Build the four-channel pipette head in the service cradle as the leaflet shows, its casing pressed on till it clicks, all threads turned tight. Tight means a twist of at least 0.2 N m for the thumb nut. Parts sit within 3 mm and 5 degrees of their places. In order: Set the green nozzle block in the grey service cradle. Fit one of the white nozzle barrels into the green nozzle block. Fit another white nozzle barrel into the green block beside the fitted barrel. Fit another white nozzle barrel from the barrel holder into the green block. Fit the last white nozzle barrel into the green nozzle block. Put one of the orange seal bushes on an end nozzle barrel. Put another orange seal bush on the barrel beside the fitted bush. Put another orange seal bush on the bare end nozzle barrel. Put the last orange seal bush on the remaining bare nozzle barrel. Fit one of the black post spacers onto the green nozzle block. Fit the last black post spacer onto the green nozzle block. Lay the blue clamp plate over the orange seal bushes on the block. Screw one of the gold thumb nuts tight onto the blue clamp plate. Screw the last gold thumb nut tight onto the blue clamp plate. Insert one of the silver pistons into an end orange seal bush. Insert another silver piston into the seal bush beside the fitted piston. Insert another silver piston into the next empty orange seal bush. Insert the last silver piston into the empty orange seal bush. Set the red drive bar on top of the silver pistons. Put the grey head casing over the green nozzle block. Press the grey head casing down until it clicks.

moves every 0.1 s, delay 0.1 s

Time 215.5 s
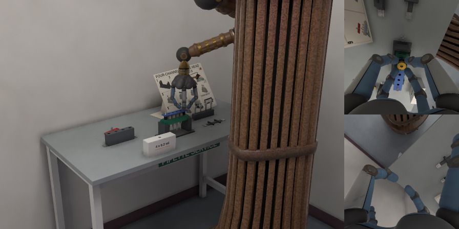C520 R623686820500600500439500579032t500475663i646500657m500526663r354500657e634647721 L514690790500600500598500519030t500525678i525500678m500475678r475500678e606573780

L500499499499446500500
L500499499499446500500
L500499499500446501500
L499499498500446501500e469462527
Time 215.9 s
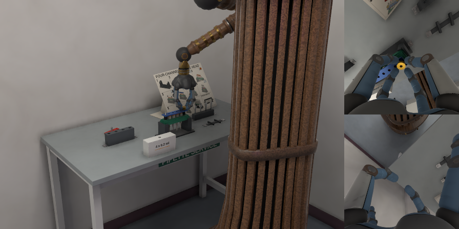C520 R623686821500600500439500579032t500475663i646500657m500526663r354500657e634647721 L514690790500600500553500585030t500525678i525500678m500475678r475500678e596557793

L499499499499446500500
L499499499499445500500
L500500499500447500500
L500500499500450500500e471480513
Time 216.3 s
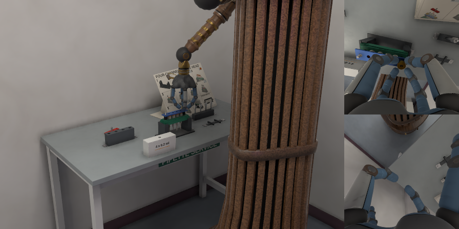C520 R623686821500600500439500579032t500475663i646500657m500526663r354500657e634648721 L514691790500600500474500596030t500525678i525500678m500475678r475500678e580542803

L500500499499452500500e486491506
L500500499499453500500e497497502
L501500498500455500500e501501500
L501499499500469501500e500499500
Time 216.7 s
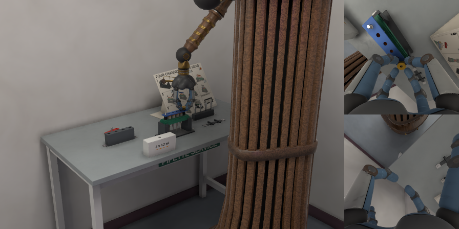C520 R623686820501600500439500579032t500475663i646500657m500526663r354500657e634648721 L514691789500600500417501556030t500525678i525500678m500475678r475500678e577540805

L500500499500488500500
L500500499500498500500
hold
Lt500499500i499500500m500501500r501500500
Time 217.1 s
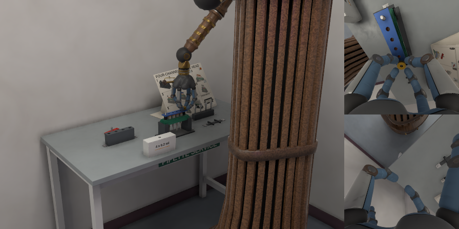C520 R623686820501600500439500579032t500475663i646500657m500526663r354500657e635648721 L514691790500600499411500546030t500525678i525500678m500475678r475500678e577539805

L500501499500501500500t500496500i496500500m500504500r504500500e504506498
L500502499e509510496
L500501499500502500500t500496500i496500500m500504500r504500500e507507497
L500500498500505500500t500501500i500499500m500504500r504500500
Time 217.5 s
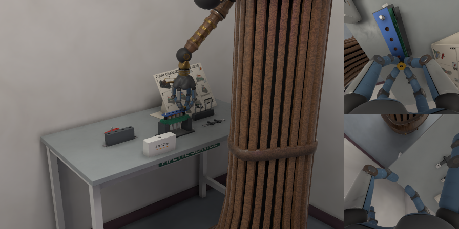C520 R623686820501600500439500579032t500475663i646500657m500526663r354500657e634647721 L514691790500600499412500547024t500522679i523500679m500478679r479500679e580542803

L500500499500513500500i501500500m500500501r504500500
L500500499501522500500t500498499i497500499m500502499r502500499
L499500499501535500500t500494498i492500496m500507496r506500496
L499500498500547500500t500491496i486500493m500512493r511500493
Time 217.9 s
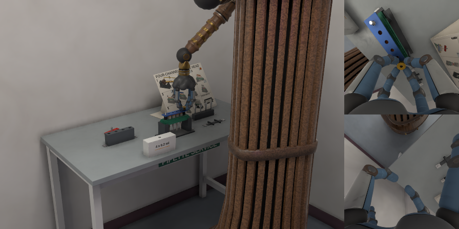C520 R623686820501600500439500579032t500475663i646500657m500526663r354500657e634647721 L514691790500600500433500574022t500521678i522500679m499479679r481500678e587548799

L500499498500553499500t500491496i485500493m501515492r513500493
L500499499500554499500i486501493
L499499499501555500500t500492496m502513493
L499499499501555500500
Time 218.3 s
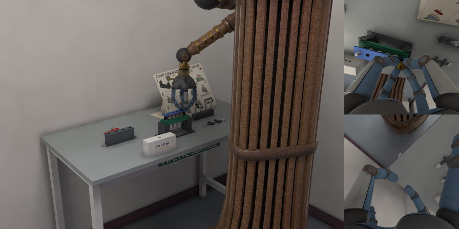C520 R623686820501600500439500579032t500475663i646500657m500526663r354500657e634647721 L514692790500600499508501600019t500519678i520499678m498481678r481501678e600564788

L499499499501554500500i487502493r512499493
L499499499501554499500
L499499499500554499500
L500499499500554499500
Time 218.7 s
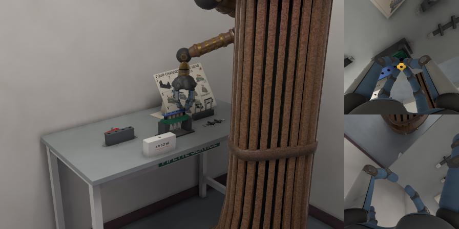C520 R623686820501600500439500579032t500475663i646500657m500526663r354500657e634647721 L514692790500600499578501562019t500519678i520499678m499481678r481500678e608581773

L500499499501554499500
L499499499501554499500
L499499499501554500500
L500499499501554500500m503513493r512498493
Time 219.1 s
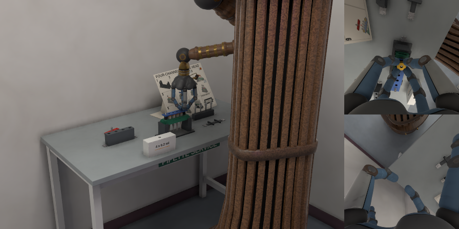C520 R623686820501600500439500579032t500475663i646500657m500526663r354500657e634647721 L514692790500600499599500485019t500519678i520499678m498481678r481500678e610599757

L499499499500554499500
L499499499500554499500e484543460
L500499499500555499500
L500499499501555499500
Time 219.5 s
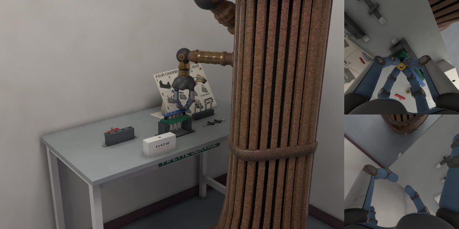C520 R623686820501600500439500579032t500475663i646500657m500526663r354500657e635647722 L514692790500600499556499417019t500519678i520499678m499481678r481500678e604617738

L500499499501554499500
L500499498500554499500
L500499498500554499500
L500499499500554499500
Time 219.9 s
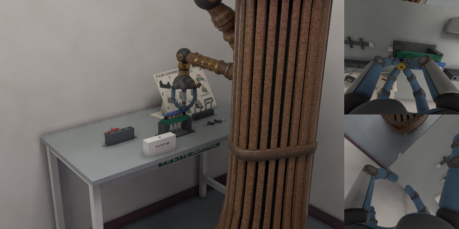C520 R623686820501600500439500579032t500475663i646500657m500526663r354500657e635647722 L514692789500600499477499403019t500519678i520500678m499481678r481500677e592632721

L499499499500554499500
L499499499500554499500
L499499499501551499500e463518475
L500499498501549499500e470513481
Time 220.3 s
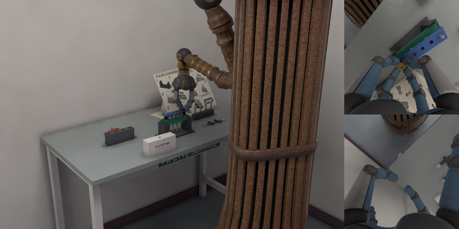C520 R623686820501600500439500579032t500475663i646500657m500526663r354500657e635647722 L514692790500600499414499450019t500519678i520500678m499481678r482500677e576641709

L500499498500547499500e484506492
L500499499500547499500e495502500
L499499499500541500500t499491495i487502493r512498494e499500501
L500498498500523500500
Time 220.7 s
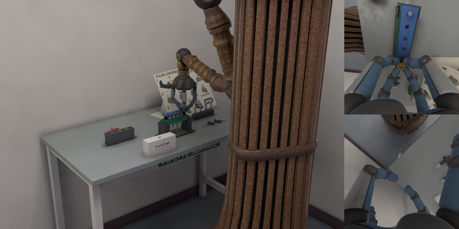C520 R623686820501600500439500579032t500475663i646500657m500526663r354500657e635647722 L514692790500600499401500516019t500519678i520500678m499480678r482500677e572643707

L500499498500507500500
hold
hold
L500497499500498500500t500494497i491501496m501508496r508499496e505498505
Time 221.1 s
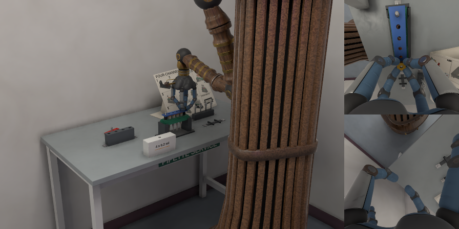C520 R623686820501600500439500579032t500475663i646500657m500526663r354500657e635647721 L514692790500600499402500522019t500519678i520500678m499480678r481500678e572643706

L500496499500494500500t500499499i498500499m500502499r502500499e511496509
L500496499501485500500t500501500i501500500m500499500r499500500e524490518
L500496499500475500500t500501500i501500500m500499500r499500500e537482528
L500497499500462501500t500502499i502500499m500499499r499500499e541476534
